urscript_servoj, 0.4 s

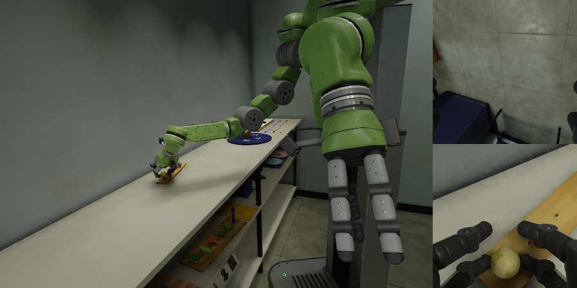R joints -19 28 18 45 107 98 -40, 677 -166 48, 37 -58 -72, -84 -54 0, 23, tips 19 -19 147, 18 20 146, -18 21 146, -18 -21 147. L joints 60 -7 74 63 122 128 125, 293 675 246, 4 49 -87, -54 -72 -44, 126, tips 18 74 147, 18 -74 147, -18 -74 147, -18 74 147. Torso joints 693. Base. Camera 470 925 437, -3 -97 -25, -100 5 -7
servoj([-0.3396, 0.4934, 0.3090, 0.7902, 1.8688, 1.7117, -0.7036]) # right
rq_move(208) # right
set_thumb([0.019, -0.019, 0.147]) # right
set_index([0.018, 0.020, 0.146]) # right
set_middle([-0.018, 0.021, 0.146]) # right
set_ring([-0.018, -0.021, 0.147]) # right
servoj([1.0540, -0.1251, 1.2850, 1.1058, 2.1314, 2.2297, 2.1858]) # left
rq_move(0) # left
set_thumb([0.018, 0.074, 0.147]) # left
set_index([0.018, -0.074, 0.147]) # left
set_middle([-0.018, -0.074, 0.147]) # left
set_ring([-0.018, 0.074, 0.147]) # left
set_torso([0.693])
set_base([0.000, 0.000, 0.0000])

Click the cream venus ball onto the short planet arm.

servoj([-0.3395, 0.4925, 0.3098, 0.7912, 1.8689, 1.7116, -0.7044]) # right
rq_move(238) # right
set_thumb([0.019, -0.011, 0.147]) # right
set_index([0.018, 0.012, 0.146]) # right
set_middle([-0.018, 0.022, 0.147]) # right
set_base([0.000, 0.000, -0.0001])
